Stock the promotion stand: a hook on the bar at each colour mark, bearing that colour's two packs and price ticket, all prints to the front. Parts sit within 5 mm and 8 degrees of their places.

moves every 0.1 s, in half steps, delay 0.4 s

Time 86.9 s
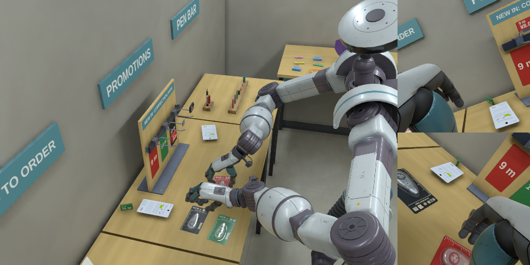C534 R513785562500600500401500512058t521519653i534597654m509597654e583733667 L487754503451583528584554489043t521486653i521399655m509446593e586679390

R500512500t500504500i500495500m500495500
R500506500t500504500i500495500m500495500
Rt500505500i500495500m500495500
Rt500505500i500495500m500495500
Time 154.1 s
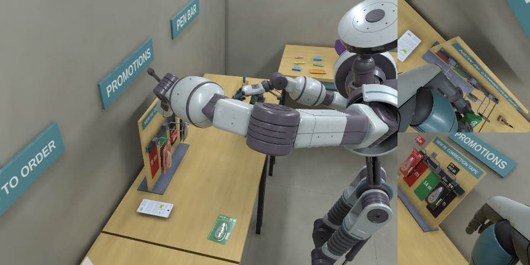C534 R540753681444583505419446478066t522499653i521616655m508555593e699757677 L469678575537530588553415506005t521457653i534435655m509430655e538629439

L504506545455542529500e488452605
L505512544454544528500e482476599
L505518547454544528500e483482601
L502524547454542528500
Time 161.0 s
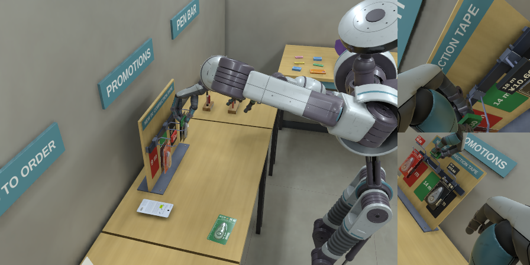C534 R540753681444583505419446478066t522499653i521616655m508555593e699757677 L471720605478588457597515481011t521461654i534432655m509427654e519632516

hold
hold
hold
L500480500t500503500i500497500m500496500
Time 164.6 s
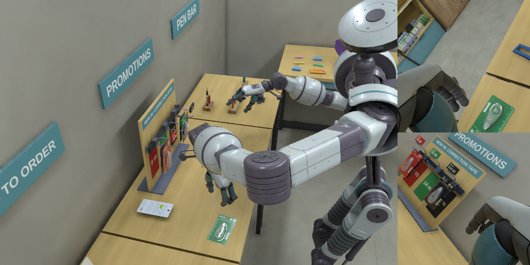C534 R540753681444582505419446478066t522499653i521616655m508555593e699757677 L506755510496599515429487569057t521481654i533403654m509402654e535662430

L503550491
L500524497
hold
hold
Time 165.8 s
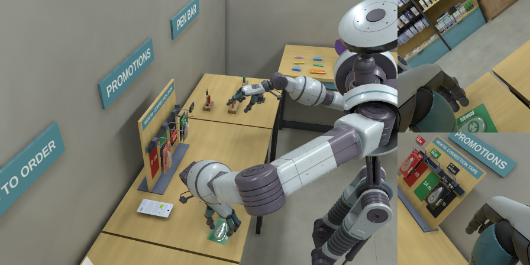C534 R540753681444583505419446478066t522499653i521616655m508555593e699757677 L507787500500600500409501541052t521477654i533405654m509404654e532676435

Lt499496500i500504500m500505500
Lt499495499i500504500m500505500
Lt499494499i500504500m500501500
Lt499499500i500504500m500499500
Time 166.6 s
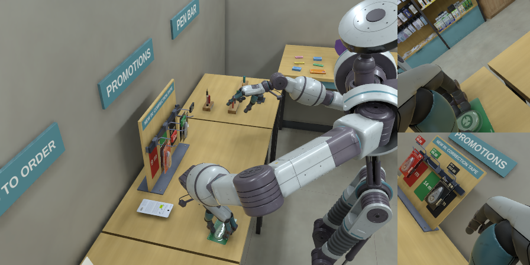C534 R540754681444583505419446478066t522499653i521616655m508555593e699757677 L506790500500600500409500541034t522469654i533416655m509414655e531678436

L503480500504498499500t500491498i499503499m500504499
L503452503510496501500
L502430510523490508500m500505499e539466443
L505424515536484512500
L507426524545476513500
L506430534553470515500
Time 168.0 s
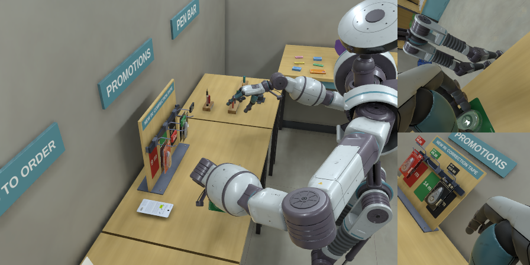C534 R540753680444582505419446478066t522499653i521616655m508555593e699757677 L507761517472579555405470496032t522468653i533416654m509415655e559674405

L499478613542456496500
L496484610535458495500
L493490599523466497500
L493492588513476498500
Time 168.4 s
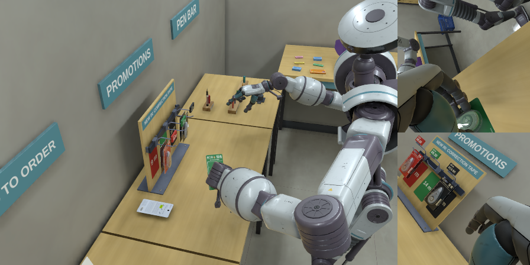C534 R540753681444583505419446478066t522499653i521616655m508555593e699757677 L508752538452554569413475458032t522468653i533416654m509415655e565676401

L490492585508478500500
L486500595506472497500e400456601
L475504604504466496500e393464625
L465514605503458494500e398482638
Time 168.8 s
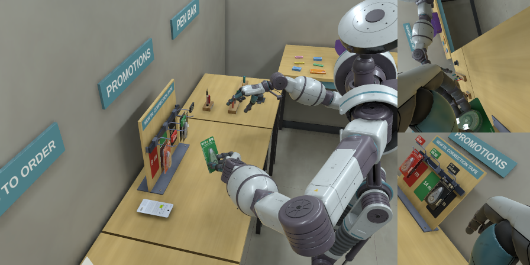C534 R540753681444583505419446478066t522499653i521616655m508555593e699757677 L506748560434540563429491430032t522468653i533416654m509416655e556681408

L456520597503456494500
L452524581501462496500
L450526560500472497500
L460520536501484499500e474514561
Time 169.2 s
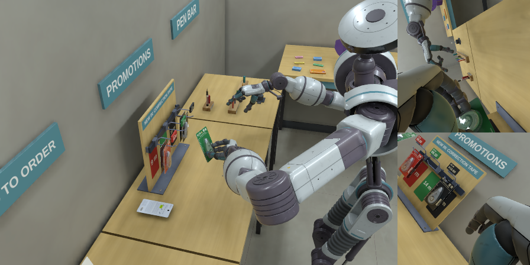C534 R540753680444583505419446478066t522499653i521616655m508555593e699757677 L502747579423538551444496417032t522468653i533416654m509416655e536673428

L473514519
L487508507501498501500
hold
hold
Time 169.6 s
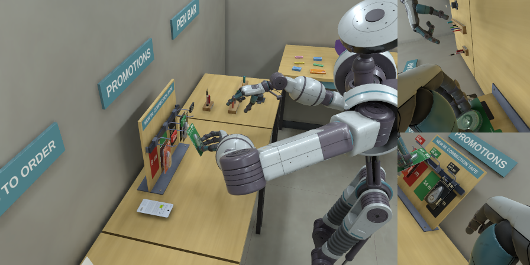C534 R540754681444583505419446478066t522499653i521616655m508555593e699757677 L491751596414541529468499405032t522468653i533416654m509416655e522675453

hold
L507498501500502503500
L514498503500502508500
hold
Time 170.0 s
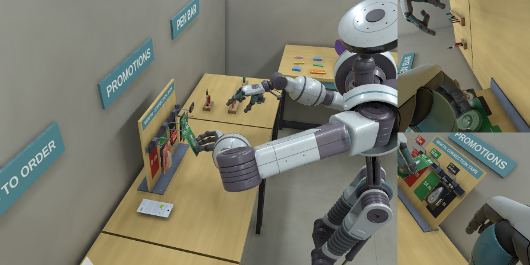C534 R540753680444583505419446478066t522499653i521616655m508555593e699757677 L487753598413540527471500404032t522468653i533416654m509416655e520676457

hold
hold
hold
L494502500500502500500
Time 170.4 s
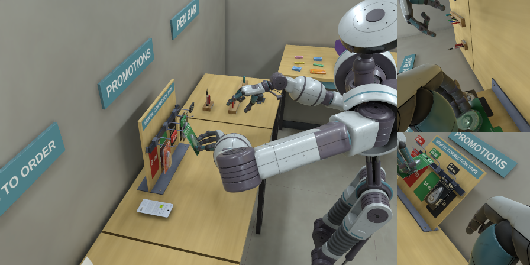C534 R540753681444583505419446478066t522499653i521616655m508555593e699757677 L489753598412538528470500405032t522468653i533416654m509416655e520677457

L489506503
L486508503
L487508504
L487506504
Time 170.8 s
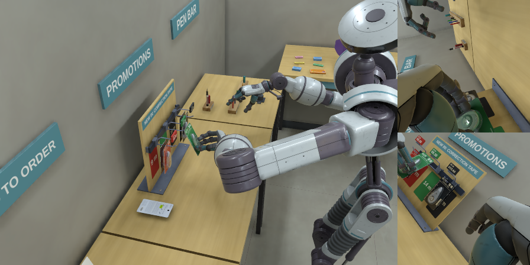C534 R540753681444583505419446478066t522499653i521616655m508555593e699757677 L489753599411537528470499405032t522468653i533416654m509416655e520678457

L489506503
L490504502
L493504502
hold
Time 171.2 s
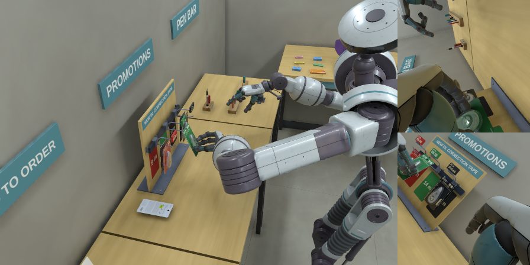C534 R540753681444583505419446478066t522499653i521616655m508555593e699757677 L487754599412537529469499405032t522468653i533416654m509416655e520679458

hold
hold
L489508503503500508500e499518504
L479518507505500518500e502542507
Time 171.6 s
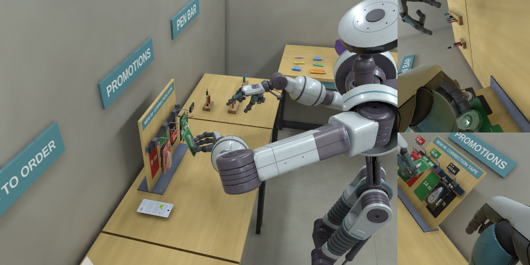C534 R540753681444583505419446478066t522499653i521616655m508555593e699757677 L485755600412537529469499405032t522468653i533416654m509416655e520680458

L472524509507498524500e503558508
L466516509508498527500
L462520511509500528500
L458518512509502528500
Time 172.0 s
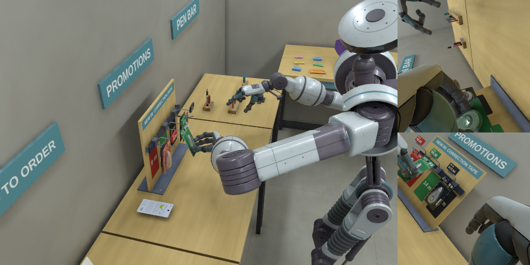C534 R540753681444582505419446478066t522499653i521616655m508555593e699757677 L484755600411535529469499405032t522468653i533416654m509416655e520681458

L458514512508500527500
L456510513507500524500e503538523
L456510513506500523500e500530525
L458510512505500521500e500528525
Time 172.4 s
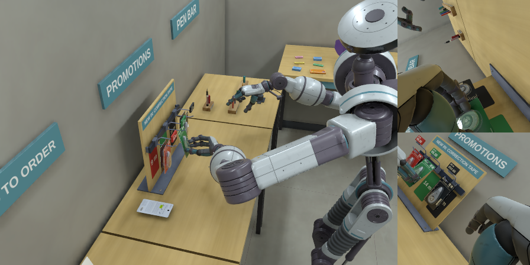C534 R540753681444583505419446478066t522499653i521616655m508555593e699757677 L476759602406517529470499405032t522468653i533416654m509416655e521693461

L468512510505500515500e500526523
L476506507503500511500
L489504503503500506500t500493499i500503500m500505498
L497504500
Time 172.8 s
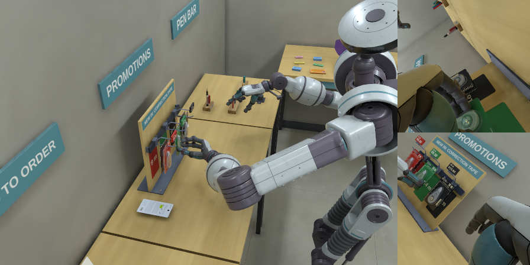C534 R540753681444583505419446478066t522499653i521616655m508555593e699757677 L467760605405498530470499405032t522468653i533416654m509416655e522702465

L500502500500500500500
hold
L500502500
hold
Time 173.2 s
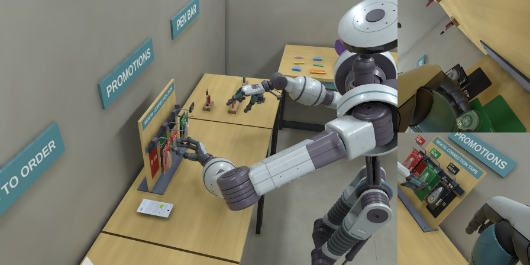C534 R540753681444583505419446478066t522499653i521616655m508555593e699757677 L462762607405489530470499405032t522468653i533416654m509416655e522706468

Lt501494499i500502500m500503499
Lt500498500i500501500m500501500
Lt500501500i500499500m500499500
hold
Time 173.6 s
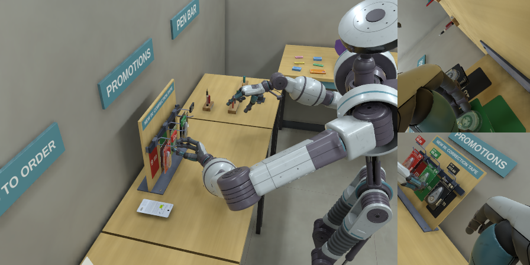C534 R540753681444583505419446478066t522499653i521616655m508555593e699757677 L462762607405489530470499405031t521468653i533416655m509416654e522706468

Lt500501500i500499500m500499500
Li500498500m500499500
Lt500503500i500496500m500497500
Lt500505500i500495500m500495500
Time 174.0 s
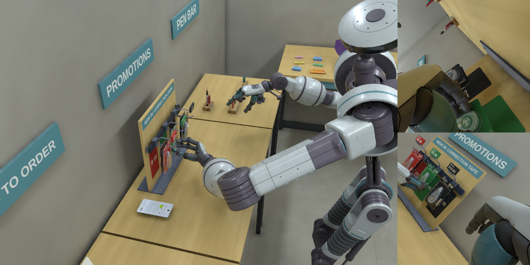C534 R540753681444583505419446478066t522499653i521616655m508555593e699757677 L462762607405489530470499405034t521470654i533416655m509415655e522706468

Lm500496500
Lt501502500m500498500
hold
hold
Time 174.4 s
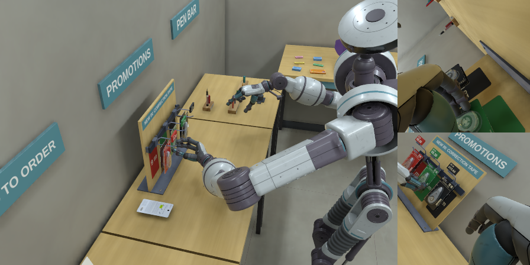C534 R540753681444583505419446478066t522499653i521616655m508555593e699757677 L462762607405489530470499405038t521472654i533413655m509413655e522706468

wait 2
L518500495t500502500i500498500m500498500
L538500489
L551500485e507502479
L556498482e507500479
L565500479e509502473
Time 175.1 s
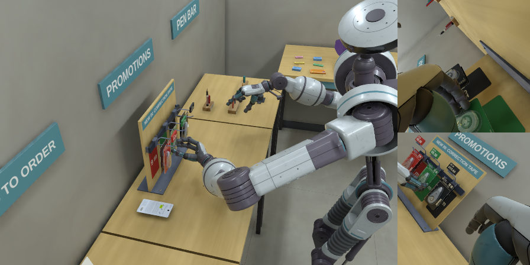C534 R540753681444583505419446478066t522499653i521616655m508555593e699757677 L462762607405489530470499405044t522474654i533410655m509410655e522706468

L575500477e514506471
L580502477e514510471
L575498477e514510474
L559500482e510510481
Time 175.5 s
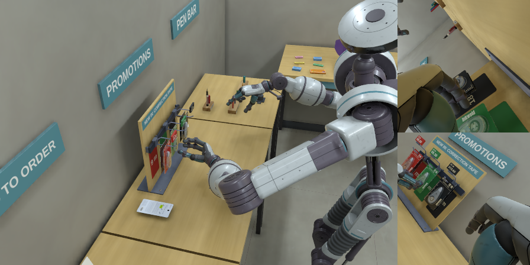C534 R540753681444583505419446478066t522499653i521616655m508555593e699757677 L471762604405489530470499405048t521476654i533408655m509408655e523706464

L539498488e507506487
L520502494
hold
hold
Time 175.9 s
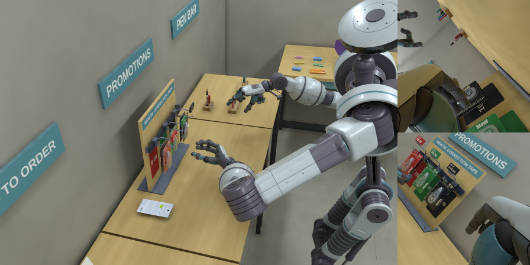C534 R540754681444583505419446478066t522499653i521616655m508555593e699757677 L487762599405490530470498405048t521476654i533408655m509408655e526708458

hold
hold
Lt500504500i499494501m499505497
Lt500515502i496482502m498521485
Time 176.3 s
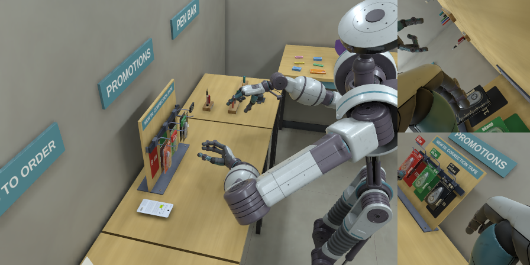C534 R540753681444583505419446478066t522499653i521616655m508555593e699757677 L493762597405489530470499405048t521476654i533408655m509408655e527709456

Lt500527501i492471500m498535461
Lt501527499i493475498m500529451
Lt500522496i492482496m501514459
Lm501504483
Lm501501493
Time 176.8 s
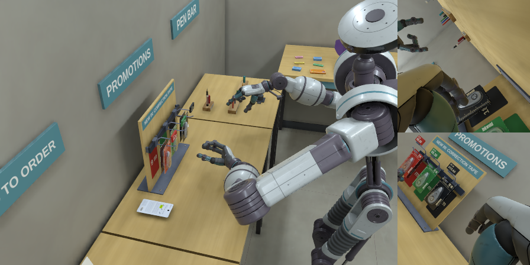C534 R540753681444583505419446478066t522499653i521616655m508555593e699757677 L493762597405489530470499405057t521486655i531395657m507424644e527709457

Lm500500496
Lm500499496
L501500499499500499500t500493502i500501501
L505492474496500487500t500491502i500504502
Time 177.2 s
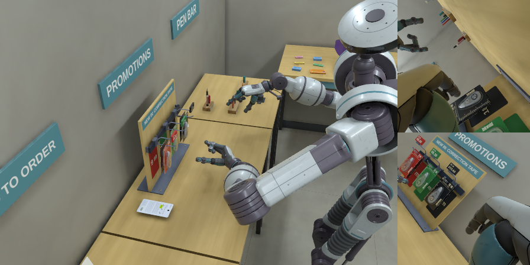C534 R540753681444583505419446478066t522499653i521616655m508555593e699757677 L493762597405489530470499405083t521513652i522371653m508446597e527709457

L509480442492500470500
L505476408489500459500t500496500i500506501e527420403
L498480390488500455500e538406392
L480488386488500452500e548406393
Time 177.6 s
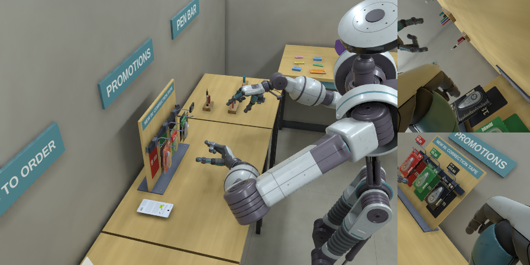C534 R540753681444583505419446478066t522499653i521616655m508555593e699757677 L493762597405491530470498405081t521510653i521372653m508446593e527709456

L460496389488498452500t500496501i500501500m500500498e551408404
L435502398488498455500t500501500i500495498m501500500e544414426
L416506408487500456500t500499500e529420456
L401512421489500459500t500496500i500496499m500500499e507426487
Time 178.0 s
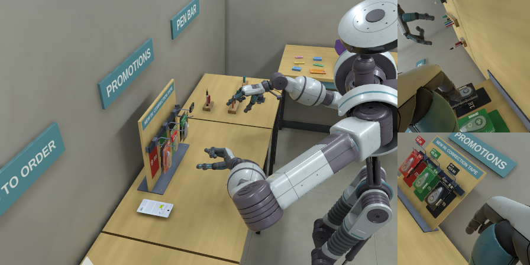C534 R540753680444582505419446478066t522499653i521616655m508555593e699757677 L493759577407520529470499405069t521504653i522383656m508446593e532695438

L391516431489498462500t500492501i499500500m500501496
L384524441489498465500t500494501i500501500
L383526451490498468500t500505500i500493498m500500502
L383536457491498469500t500508499
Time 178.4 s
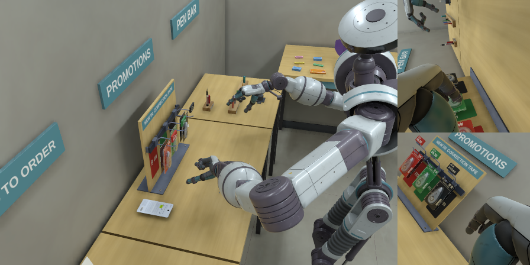C534 R540753681444582505419446478066t522499653i521616655m508555593e699757677 L480761557418550526470500405067t521503653i522384657m509446593e541678422

L386540462492498470500i500496498
L400556468491498472500
L416564475491498478500
L443560484494500486500
